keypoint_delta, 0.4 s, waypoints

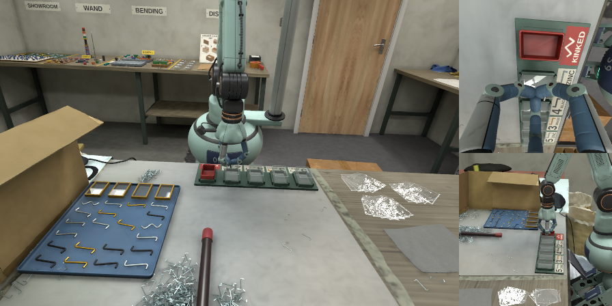R 16 426 764, -1 100 2, 46 -1 89, 2, tips 0 -8 132, 7 3 132, -9 5 132. Base. Camera 488, 2 45 89, 100 -4 0

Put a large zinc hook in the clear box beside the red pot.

R505512513504501504498501496t500503498i496499498m505498497
